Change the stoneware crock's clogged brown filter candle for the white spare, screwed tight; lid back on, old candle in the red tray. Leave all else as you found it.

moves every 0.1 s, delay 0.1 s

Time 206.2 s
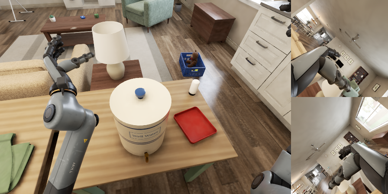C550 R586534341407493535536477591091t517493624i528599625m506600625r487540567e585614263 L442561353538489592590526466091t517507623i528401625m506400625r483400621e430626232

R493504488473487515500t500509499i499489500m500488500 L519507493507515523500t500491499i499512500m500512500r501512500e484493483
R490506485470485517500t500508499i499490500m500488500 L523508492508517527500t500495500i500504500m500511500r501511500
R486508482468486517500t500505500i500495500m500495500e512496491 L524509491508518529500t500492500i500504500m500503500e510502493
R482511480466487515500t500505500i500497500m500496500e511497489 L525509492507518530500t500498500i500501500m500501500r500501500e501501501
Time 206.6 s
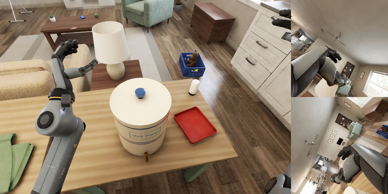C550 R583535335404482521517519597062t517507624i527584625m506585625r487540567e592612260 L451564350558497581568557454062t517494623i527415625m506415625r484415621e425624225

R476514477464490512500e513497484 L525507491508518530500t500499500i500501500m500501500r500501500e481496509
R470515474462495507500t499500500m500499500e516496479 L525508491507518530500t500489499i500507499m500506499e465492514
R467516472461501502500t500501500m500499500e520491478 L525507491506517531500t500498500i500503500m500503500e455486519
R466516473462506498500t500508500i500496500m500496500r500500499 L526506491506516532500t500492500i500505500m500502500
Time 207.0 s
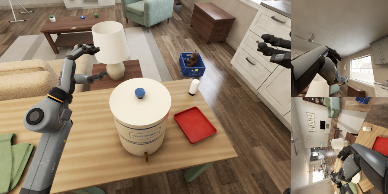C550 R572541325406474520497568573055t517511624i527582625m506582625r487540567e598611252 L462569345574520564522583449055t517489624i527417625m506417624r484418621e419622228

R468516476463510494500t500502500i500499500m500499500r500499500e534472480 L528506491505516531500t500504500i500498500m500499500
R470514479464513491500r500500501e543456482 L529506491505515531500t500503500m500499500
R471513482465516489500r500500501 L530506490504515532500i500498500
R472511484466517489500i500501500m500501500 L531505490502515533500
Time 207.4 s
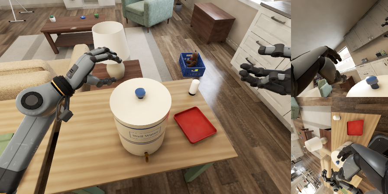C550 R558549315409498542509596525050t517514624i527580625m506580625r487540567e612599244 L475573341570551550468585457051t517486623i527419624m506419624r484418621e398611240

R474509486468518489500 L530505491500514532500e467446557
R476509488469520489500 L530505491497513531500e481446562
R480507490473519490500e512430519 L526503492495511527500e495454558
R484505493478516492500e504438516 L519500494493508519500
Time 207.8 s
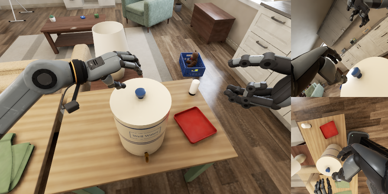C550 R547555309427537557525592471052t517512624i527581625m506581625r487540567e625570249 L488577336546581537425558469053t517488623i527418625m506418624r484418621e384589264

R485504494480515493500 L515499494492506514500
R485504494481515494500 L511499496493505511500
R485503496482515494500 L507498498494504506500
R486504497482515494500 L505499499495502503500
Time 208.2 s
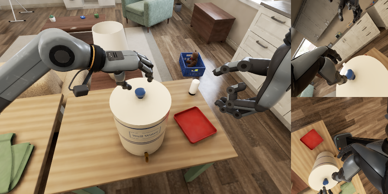C550 R541558306448564556523574437052t517512624i527581625m506581625r487540567e624545256 L493577334528593524410534472053t517488623i527419625m506418624r484418621e387577282

R484505496480517493500 L503499500496501502500
R481507495477521492500
R480507495475524491500
R482507496476524490500 L499500499
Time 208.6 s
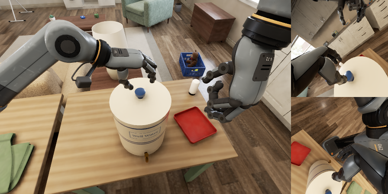C550 R535562304470585544509548413052t517512624i527581625m506581625r487540567e615543276 L495577333525595518409529472053t517488623i527419625m506418624r484418621e389576286

R485507496480520491500
R490505497487514495500
R495502498493509497500
R499501499497504499500
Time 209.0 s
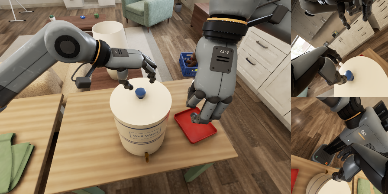C550 R529565301491597522486521403052t517512624i527581625m506581625r487540567e607543287 L495577333525595518409529472053t517488623i527419625m506418624r484418621e389576285

hold
hold
hold
Re501495498
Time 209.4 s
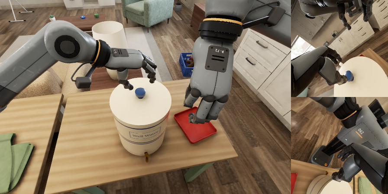C550 R529565301493598519483518403052t517512624i527581625m506581625r487540567e607544288 L494577333525595518409529472053t517488623i527419625m506418624r484418621e389576286

Re504481492
Re504471488
Re504470486
Re502471486
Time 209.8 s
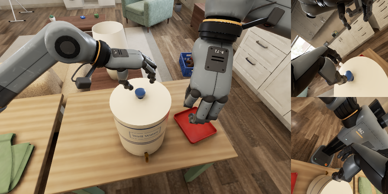C550 R529565301493598520483518403052t517512624i527581625m506581625r487540567e608537285 L494577333525595518409529472053t517488623i527419625m506418624r484418621e389576286

Re501473487
R500499500e500474487
Re498475487
Re497477488
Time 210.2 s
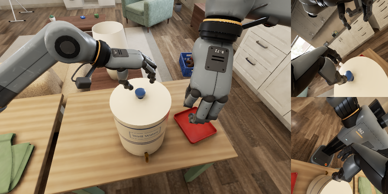C550 R529565301493598519483518403052t517512624i527581625m506581625r487540567e608525279 L494577333525595518409529472053t517488623i527419625m506418624r484418621e389576286

Re496477488
Re495477488
Re494479489
Re495484491
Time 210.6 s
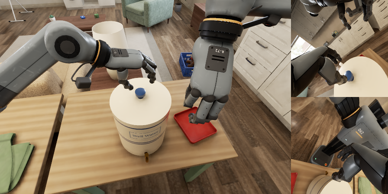C550 R529565301493598520483518403052t517512624i527581625m506581625r487540567e606514274 L494577333525595518409529472053t517488623i527419625m506418624r484418621e389576286

hold
hold
hold
L499506501
L497513501
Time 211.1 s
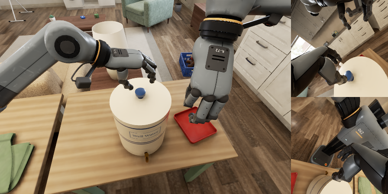C550 R529565301493598520483518403052t517512624i527581625m506581625r487540567e605510271 L494577333525595518409529472053t517488623i527419625m506418624r484418621e389576286

L496519501
L496522502
L499520502
L502516502t500497500i500503500m500503500r500503500
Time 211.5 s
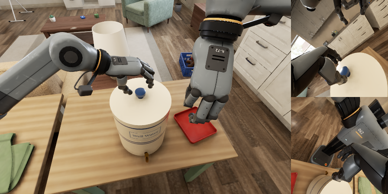C550 R529565301493598520483518403052t517512624i527581625m506581625r487540567e605510272 L493585334525595518409529472053t517488623i527419625m506418624r484418621e388579282

L503514502t500491500i499508500m500508500r501508500
L503511502t500488500i499512500m500512500r501512500
L502506501t500489500i499512500m500512500r501512500
L500502500t500490500i499512500m500512500r501512500
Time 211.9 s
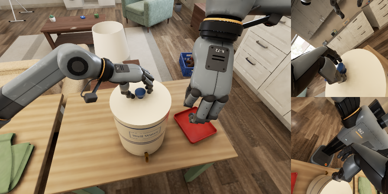C550 R529565301493598520483518403052t517512624i527581625m506581625r487540567e605510272 L494591335525595518409529472039t517481624i526426625m506425624r485425621e388581281

Lt500503500i500505500m500505500r500505500
Lt500496499i500503499m500501499r500504500
Lt502483495i499509497m500504498
Lt503470490i499515495m500506497
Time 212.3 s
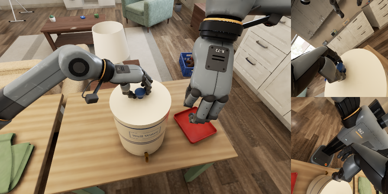C550 R529565301493598520483518403052t517512624i527581625m506581625r487540567e605510272 L494591335525595518409529472030t517479624i525432625m506432625r486435621e388582281

Lt503469489i499517494m500508497
L500498500t503470490i498519494m500510497r500501500
L500495500r500502500
L500492500
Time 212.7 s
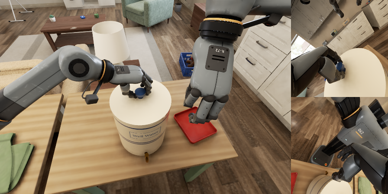C550 R529565301493598519483518403052t517512624i527581625m506581625r487540567e605510272 L494592335525595518409530472025t517474623i525432624m506432624r486437621e388582281

L500489499m500511496
L500487499
L500487499
L500487499
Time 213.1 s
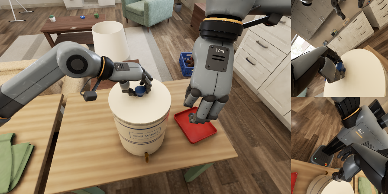C550 R529565301493598519483518403052t517512624i527581625m506581625r487540567e605510271 L494589335525595518409529472025t516473623i525432625m506432625r486438621e388580282

L500491499
hold
hold
L499491499
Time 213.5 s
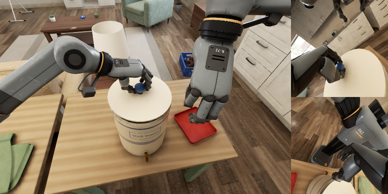C550 R529565301493598519483518403052t517512624i527581625m506581625r487540567e605510271 L494586335525595518409529472025t516473623i525432625m506432625r486438621e388579283

L496485498
L484484494
R499500500 L469487490
R496502502500502500500 L456492486
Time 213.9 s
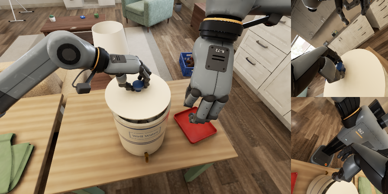C550 R529565301493598519483518403052t517512624i527581625m506581625r487540567e605510271 L491582334525595518409529472025t516473623i525432625m506432625r486438621e386577281

R491505506499504500500 L449497483500500499500t505473490e478501449
R485510513497507500500 L447500482e483507445
R479515520496509500500 L447500483e490511448
R475520526496512500500 L447501484e495513451
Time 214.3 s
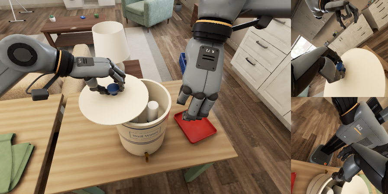C550 R525568305494598518477516404052t517512624i527581625m506581625r487540567e602510276 L471581328526595519409530472025t517473623i525432625m506432625r486438621e378578261

R472523529495514500500 L448503483e501517455
R470523530495514500500 L448507483
R469522530495514500500 L449512483
R469521531496515500500 L451519483
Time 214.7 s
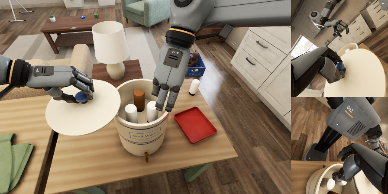C550 R513577317497599510459508409052t517512624i527581625m506581625r487540567e592513288 L448583320526595519409530472025t517473622i525432625m506432625r486438621e378586240

R469520531496515500500 L454524484
R472517528496513500500 L459526486
R476513524496511500500 L466525487
R483508517498508500500 L476519490
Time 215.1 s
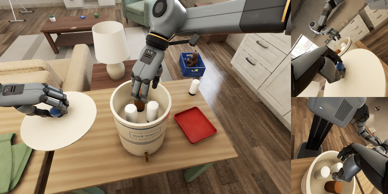C550 R500586330500600502441502420052t517512624i527581625m506581625r487540567e579520300 L428593314526595518409530472025t517473622i525432625m506432625r486438621e383591224

R490505510499505500500 L485511494
R497502504 L494503497
R500500501 L499499498t503474492i498521493m500512495
L501498499500500500500
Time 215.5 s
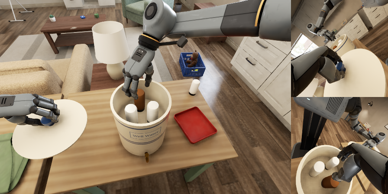C550 R494589335501600499434500425052t517512624i527581625m506581625r487540567e573523303 L420599312525595518409530472025t517473622i525432625m506432625r486438621e385593220

hold
hold
L500497499
hold
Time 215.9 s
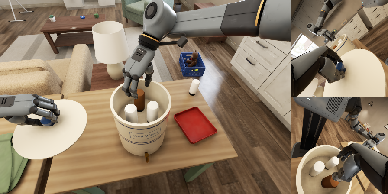C550 R494588335500600500434500425052t517512624i527581625m506581625r487540567e573523303 L420599311525595518409530472025t517473623i525432625m506432625r486438621e385593219

R501499499 L501496498
hold
Lt505473491
R501500499
hold
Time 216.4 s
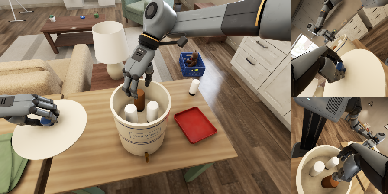C550 R494588335500600500434500425052t517512624i527581625m506581625r487540567e573523303 L420599311525595518409530472025t517473623i525432625m506432625r486438621e385593219

R500501501
R499504505500501500500
R498509511e491504504
R496514519500501500500
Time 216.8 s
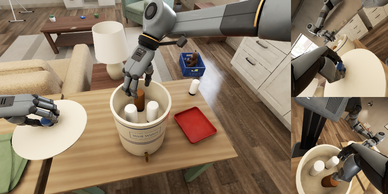C550 R494589336500600500434500425052t517512624i527581625m506581625r487540567e573523303 L420599311525595518409530472025t517473623i525432625m506432625r486438621e385593219

R495518521
R496520517501501500500
R498519510501501501500t500503500i500499500m500498500r500500499
R500517504t500507500i500497500m500496500r500500497
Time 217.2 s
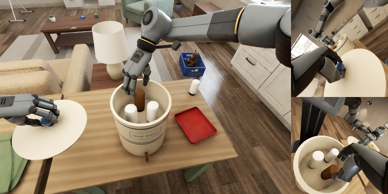C550 R492597344500600500433500426052t517512624i527581625m506581625r487540567e567529307 L420599311525595518409530472025t517473623i525432625m506432625r486438621e385593219

R501515500500501500500t500503500i500499500m500499500r500500499
R500511499t500499500r500500501
R500507499
Rr500500501
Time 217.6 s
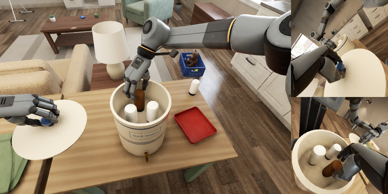C550 R492603345500600499432500427047t517516624i526579625m506579625r487540566e565533308 L420599311525595518409530472025t517473623i525432625m506432625r486438621e385593219

hold
hold
R502500499t500506500i499494500m500494500 Lt503473491m500512495
R502502499t500510500i499490500m500490500
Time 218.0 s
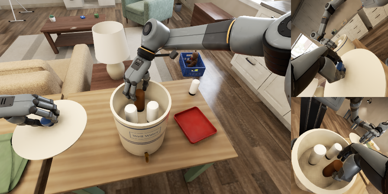C550 R492604345500600500432500427049t517514624i527579625m506579625r487540567e566533308 L420599311525595518409530472025t517473623i525432625m506432625r486438621e385593219

Rt501508499i500496499m500496499r500500499
R501501499500497500500t502518497i500494499m500494498r500500497
R501500499500482500500t503529492i499490497m500489496
R500500499500465500500t503530491i499487497m500487495r500500497
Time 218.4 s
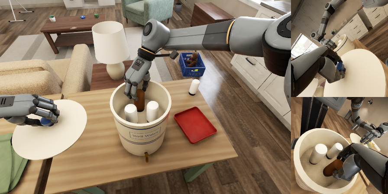C550 R492605345500600500436500423039t517519623i526574624m506575624r487540565e565534308 L420599311525595518409529472025t517473623i525432625m506432625r486438621e385593219

R500500499500453500500t501532490i499483496m500484495r500500497
R499500499500447500500m500484495r500500497
R499500499500444500500t498530490r500500497
R499500499500444499500r500500497e456498493
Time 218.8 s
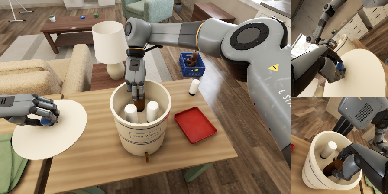C550 R493605346499600500501500400036t519521623i526573624m506574624r487540561e549538310 L420599311525595518409529472025t517473623i525432625m506432625r486438621e385593219

R498500499500445499500t499530491i499486497m500485496
R497500499500445499500t500529492r500501498
R497500498500444500500t500527492i499488497m500486496r500501498
R498500498499444500500t500526493
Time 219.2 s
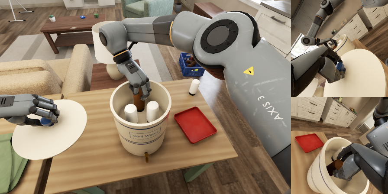C550 R492605346500600501574500433036t517521623i526573624m506574624r487541559e534535307 L420599311525595518409529472025t517473623i525432625m506432625r486438621e385593219

R498500498499444500500t500525493i499489498m500487496r500501499
R498500497500444500500r500501499e506464489
R499500497500444500500t500524494r500501499 L500497499
R499500497500444499500r500501499
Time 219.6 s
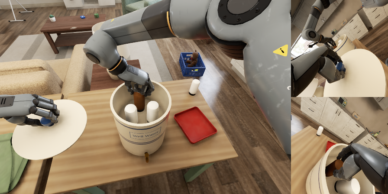C550 R492605346499600500599500511037t517521623i526573624m506575624r487542557e535522303 L420599311525595518409530472025t517473623i525432625m506432625r486438621e385593219

R500500498500445500500
R500500498500444500500
R500500498500445500500
R501500498499445500500e539485492
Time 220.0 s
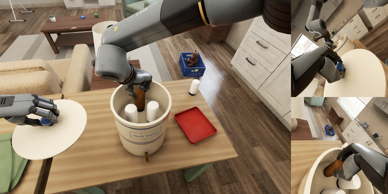C550 R491604346500600500559500581037t516520623i526572624m506575624r486543556e545510299 L420599311525595518409530472025t517473623i525432625m506432625r486438621e385593220

R501501498500449500500
R502501499500457500500 Lt504474492m500513494
R502501499500475500500
R502501500
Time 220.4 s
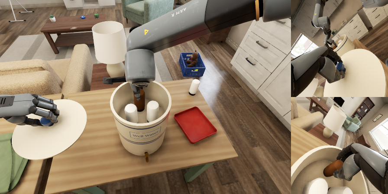C550 R491604345500600500495500600037t516520623i526572624m506574624r486543556e561506297 L420599311525595518409530472025t517473623i525432625m506432625r486438621e385593220

hold
R502501500500500500500
Rt501519496i500492499m500490498
R502500501t500506499i500497499m500497499
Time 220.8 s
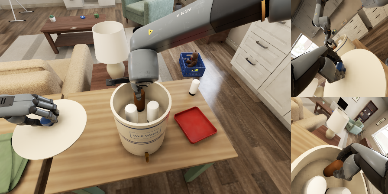C550 R491604345500600500492500600037t516520623i526572624m506574624r486543556e564506296 L420599311525595518409530472025t517474623i525432625m506432624r486438621e385593220

Rt500499500i500501500m500501500
R502500501t500499500m500501500
R502500501500503500500t500499500i500502500m500502500
R502500501500518500500t500499500i500503500m500503500
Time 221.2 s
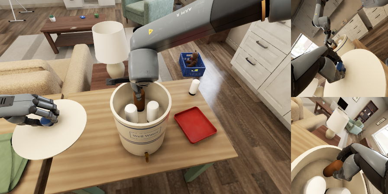C550 R491604345500600500492500600041t516517624i526574624m506575624r486543556e564506296 L420599311525595518409530472025t517474623i525432625m506432624r486438621e385593220

R502500501500535500500t500495500i501506500m500506500r500499502
R500499500500546500500m500506500r500499505e460502504
R499499499500552500500i500503500m500503500r500497506
R499499499500555500500t501500500m500499500r500498506
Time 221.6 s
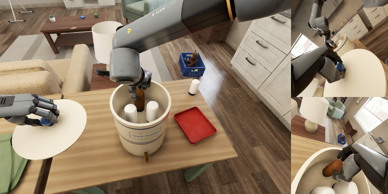C550 R492604346500600500545501589051t516513624i526579624m506581624r487542559e553507297 L420599311525595518409529472025t517474623i525432625m506432624r486438621e385593219

R500499498500555500500r500499505
R501499499500554500500r500500504
R501500499500554500500t500501500
R500500499500554500500
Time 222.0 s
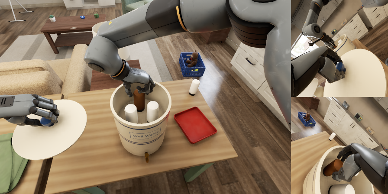C550 R492604346499600500597501525050t517513624i527579624m506580624r487540566e538516301 L420599311525595518409529472025t517474623i525432625m506432624r486438621e385593219

R500500499500554500500
R501500499500554500500e492529507
R502500500500554500500
R501500500501553500500
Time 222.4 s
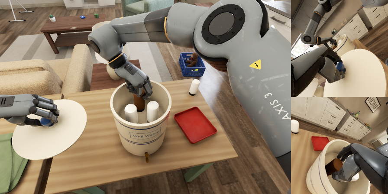C550 R492604345500600500584500445049t517514624i527579624m506579624r487540566e533529305 L420599311525595518409530472025t517474623i525432625m506432624r486438621e385593219

R502500499500554500500
R502500500500554500500
R502500500501554500500
R502501499501554500500
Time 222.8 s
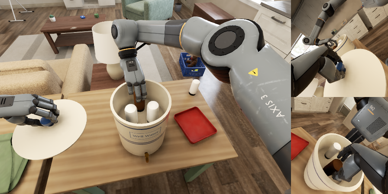C550 R492604345500600500517500401049t517514624i527579624m506579624r487540566e539538308 L420599311525595518409530472025t517474623i525432625m506432624r486438621e385593219

R502501499500554501500t500503500i500497500m500497500e550490501
R501500499500549501500t500505500i500495500m500495500
R501500499501542501500
R501501498501525501500t500501500i500495500m500495500
